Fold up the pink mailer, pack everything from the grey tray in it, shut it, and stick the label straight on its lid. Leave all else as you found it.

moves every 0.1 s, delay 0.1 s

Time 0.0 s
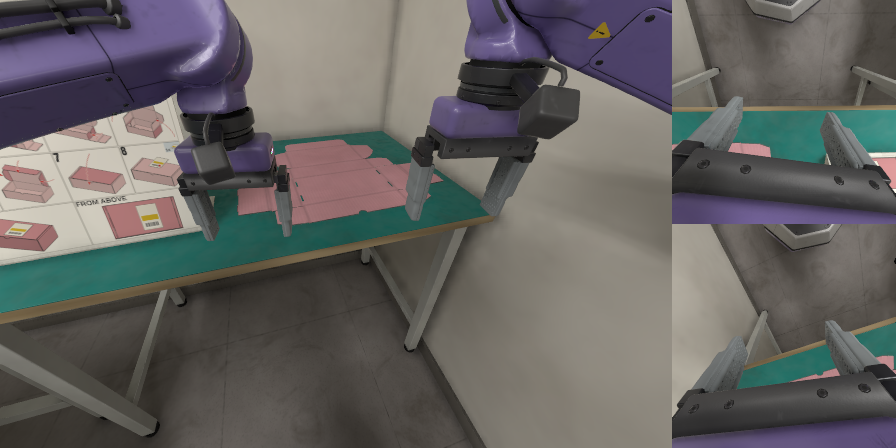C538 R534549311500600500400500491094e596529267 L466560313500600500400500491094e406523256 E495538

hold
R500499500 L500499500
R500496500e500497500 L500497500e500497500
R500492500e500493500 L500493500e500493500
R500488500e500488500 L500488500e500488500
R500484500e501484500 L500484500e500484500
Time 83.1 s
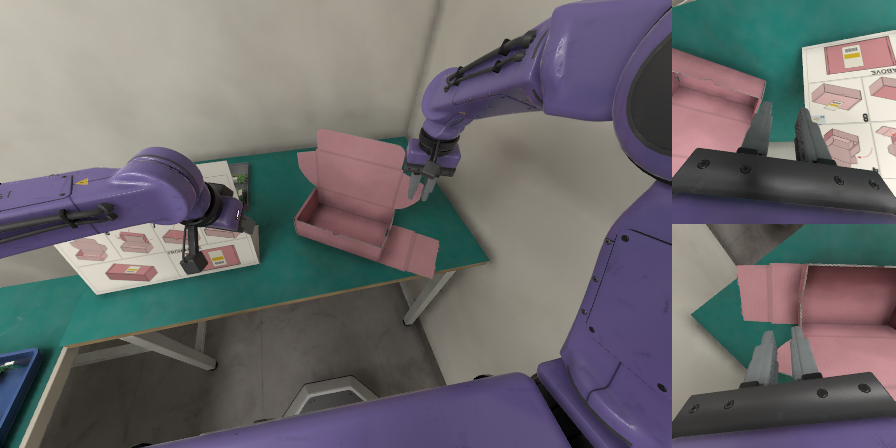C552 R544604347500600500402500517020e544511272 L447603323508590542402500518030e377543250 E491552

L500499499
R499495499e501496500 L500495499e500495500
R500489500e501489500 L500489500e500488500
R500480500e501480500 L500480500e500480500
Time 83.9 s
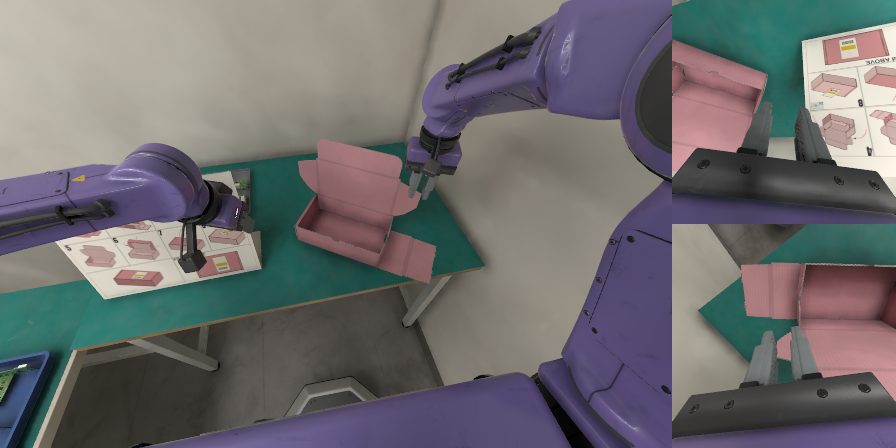C552 R544602347500600500402500518020e545512271 L447602322508591542402500518030e377543249 E491552

R500475500e500474500 L500475500e500474501
R500475500e500473500 L500475500e500474500
R500473500e500473500 L500473500e500473500
R500473499e500473500 L500473500e500473500
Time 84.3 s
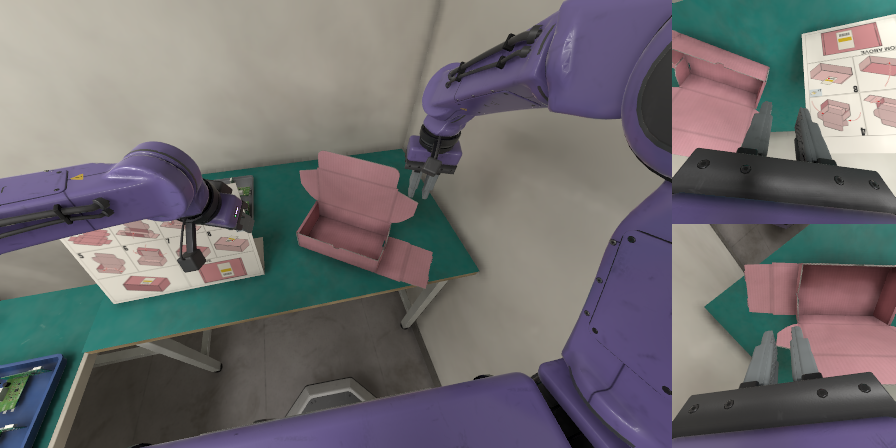C552 R544602347500600500402500517020e545512271 L447602322508591541402500518030e377543249 E491552

R500474500e500473501 L500474500e500473500
R500479500e499474503 L500479500e499475502
R500487500e499481503 L500487500e499482502
hold
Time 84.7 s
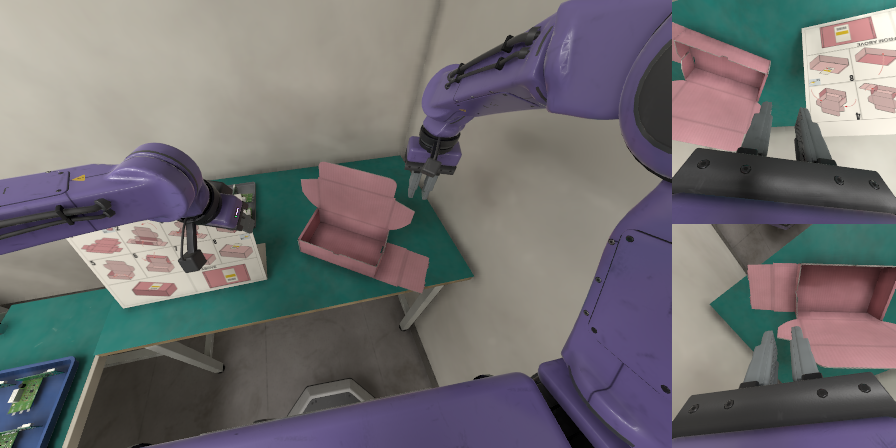C552 R544603347500600500402500517020e545512272 L447603323508591541402500518030e377543249 E491552

hold
hold
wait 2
B500500502
B500500509
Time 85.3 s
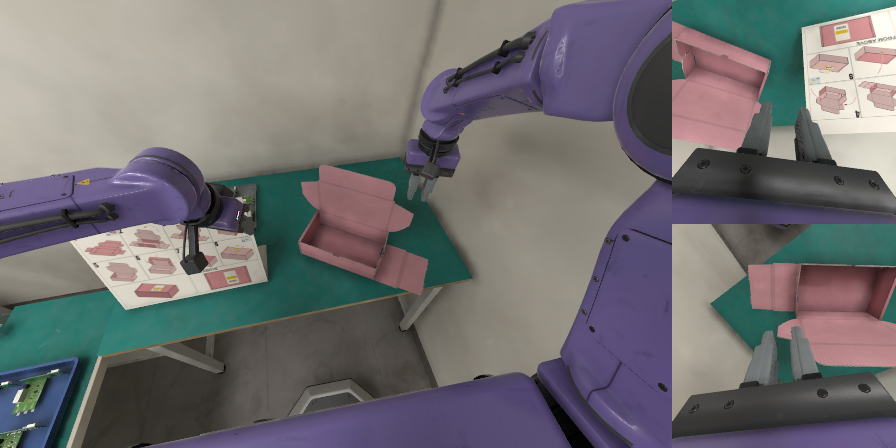C552 R544604347500600500402500517020e545511272 L447604323508591541402500518030e377542250 E491552

B500500520
B500500531
R498499500 L498499499 B500500541
B500500550
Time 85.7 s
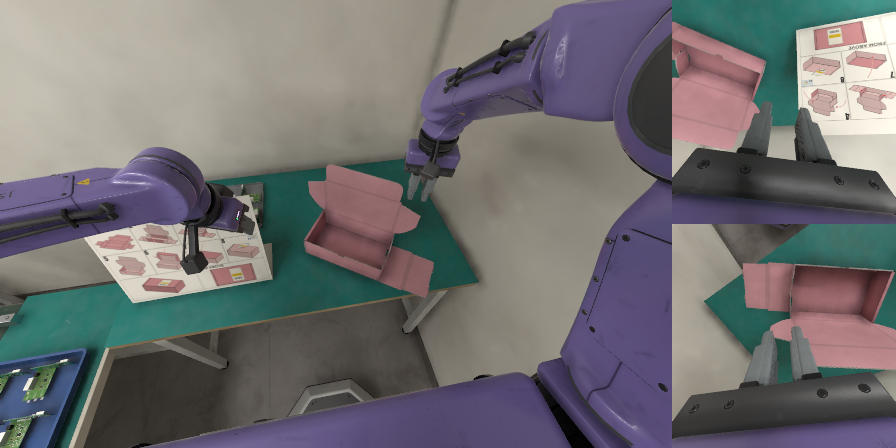C552 R544604346500600500402500517020e544511272 L447603323507591541402500518030e376542249 E491552

B500500558
R499500500 L499500499 B500500565
B499500572
R499500500 B499500579
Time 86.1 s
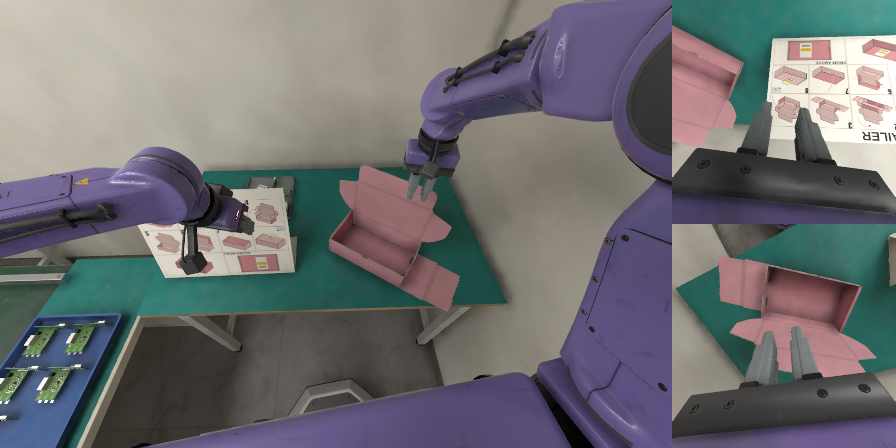C552 R543604347500600500402500517020e544511272 L447603322508591541402500518030e377542249 E491552

L499500499500499500500 B499500584
B500500587
R499499500 B499500588
B499500589
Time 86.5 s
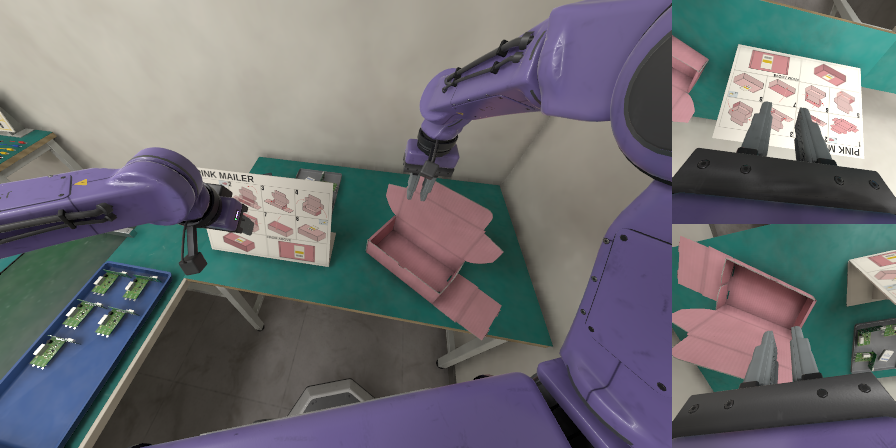C552 R543604347500600500402500517020e544511272 L447603322507591541401500517030e377542249 E491552

B499500590
B500500589
B500500586
B499500581
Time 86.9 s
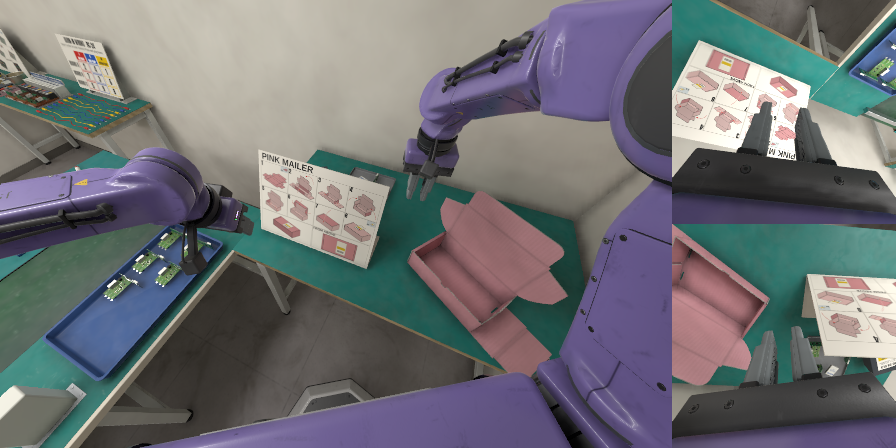C552 R543604347500600500402500517020e544511272 L447603322507591541401500517030e377542249 E491552

B499500576
R501500499 B499500570
B500500564
R501500499 B499501555
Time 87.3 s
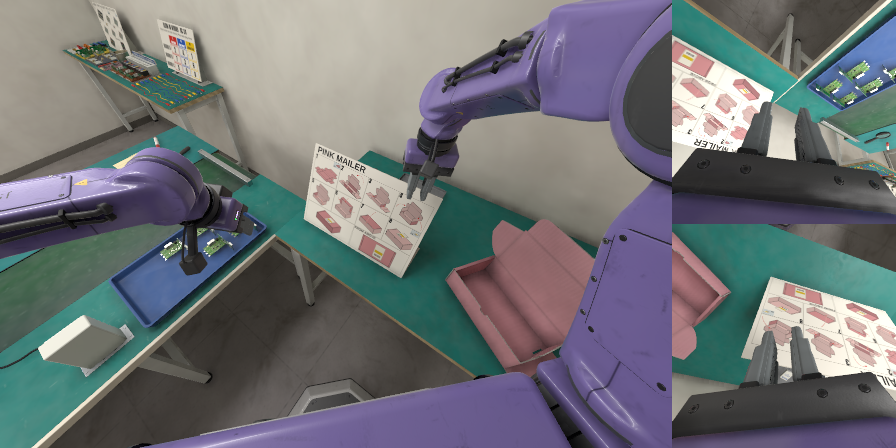C552 R543604347500600500402500517020e544511272 L447603322507591541401500517030e377542249 E491552

L501500501 B499501546
R502500500 B499501536
L502499500 B500501527
L502499500 B500501516
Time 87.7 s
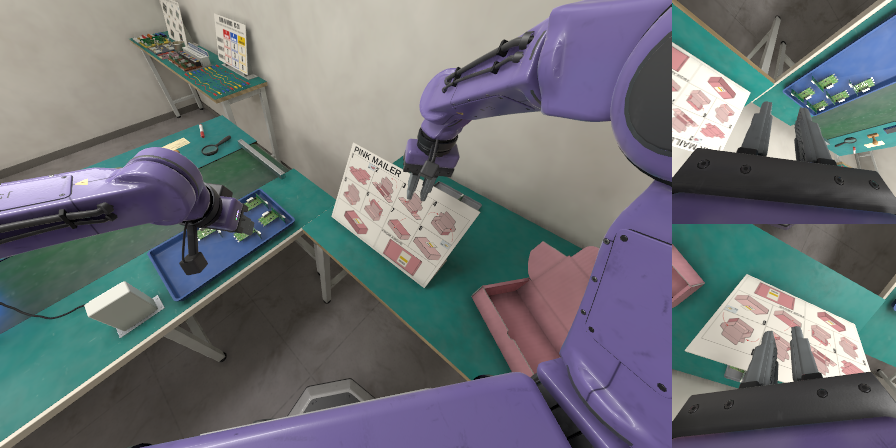C552 R543604347500600500402500517020e545511272 L447604322507591541401500517030e377542249 E491552

R502500500 L502500501500501500500 B501501506
B509501501
B522501499
B537500496
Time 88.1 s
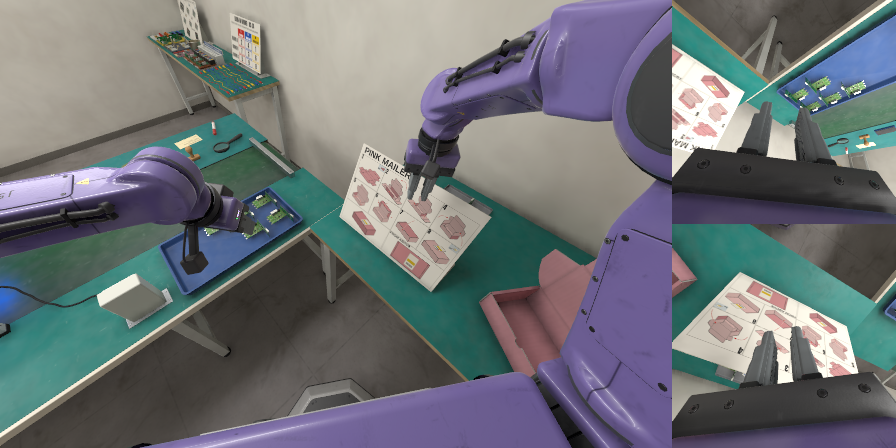C552 R544604347500600500402500517020e544511273 L447603323508591542402500518030e377542250 E491552

B550500490
B560499490
B566499492
B567499492
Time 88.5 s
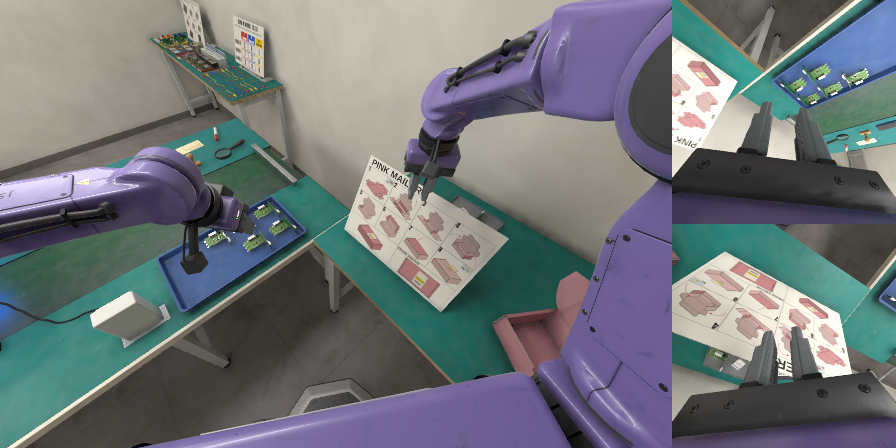C552 R544604347500600500402500517020e545511272 L447603323508591542402500518030e377542250 E491552

B565499495
B560499495
B551498496
B539499497
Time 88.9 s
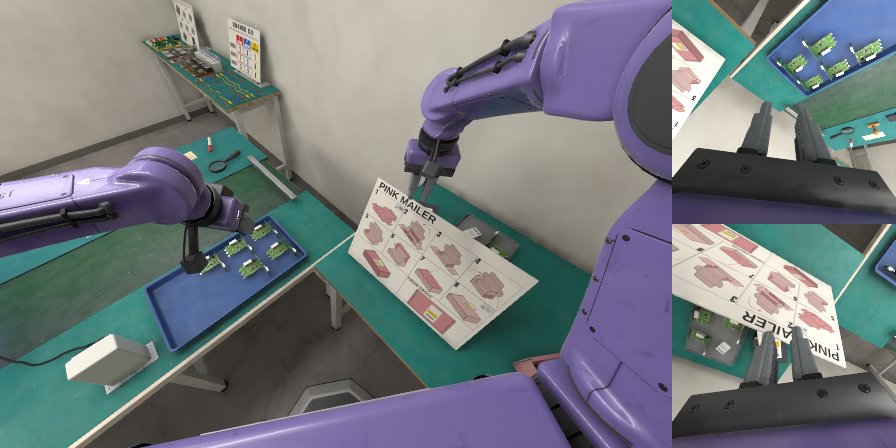C552 R544604346500600500402500517020e545511272 L447604323508591541402500518030e377542249 E491552

B524499498
hold
B501499496
L501497494 B499499492
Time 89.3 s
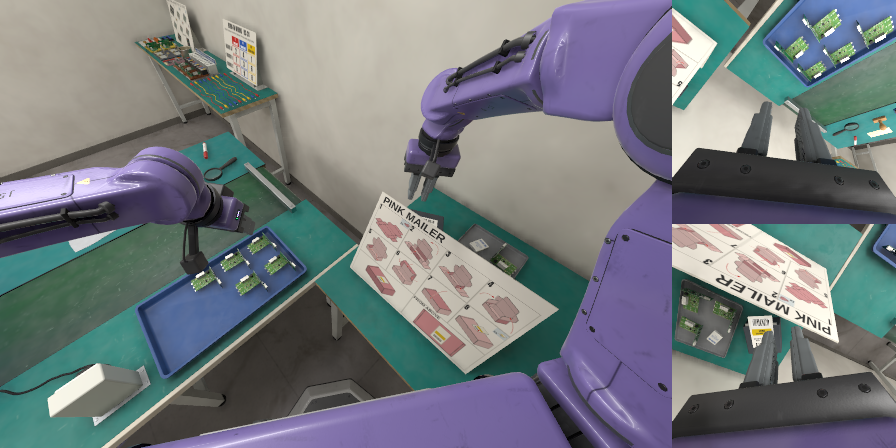C552 R544605346500600499402500517020e545511270 L447604322508591541402500518030e377542248 E491552

B500499484
B500499477
R501502503 B500499469
B500499462
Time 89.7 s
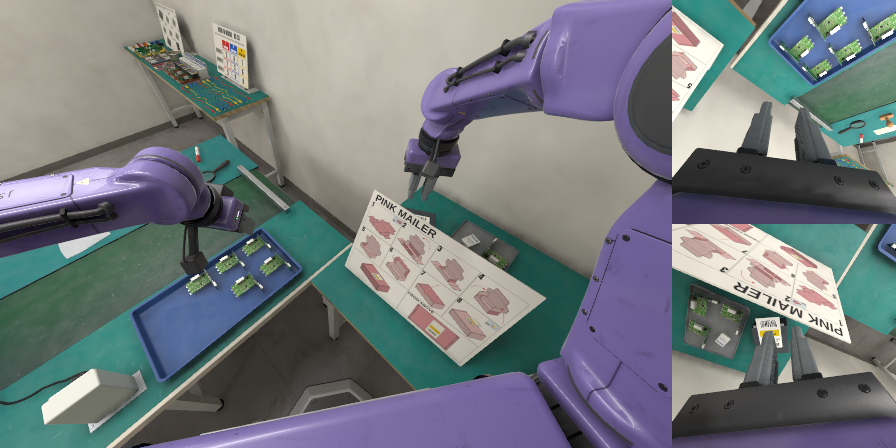C552 R544604347500600500402500517020e545511272 L448603323508591542402500518030e377542250 E491552

R502499498 L502499499 B500499455
B500499450
R501500499500501500500 B500499443
B500499438
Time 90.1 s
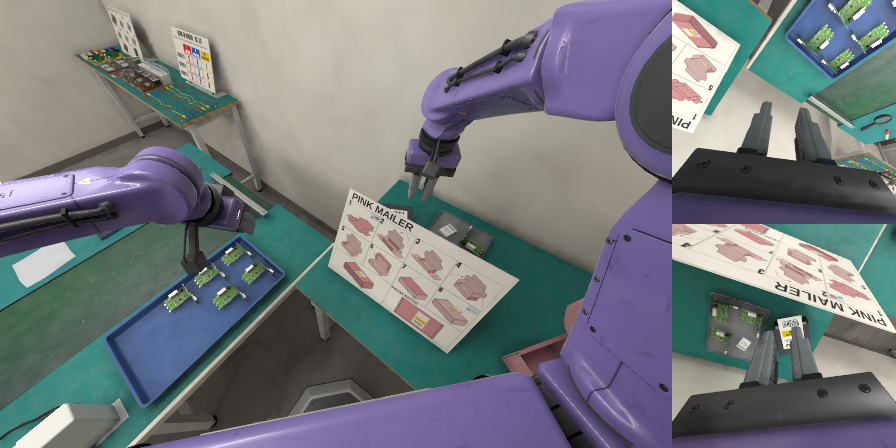C552 R544604347500600500402500517020e545511272 L448603323508591541402500518030e377542250 E491552

R501501501 B500499432
B500499428
L501499499 B500499423
B500499420
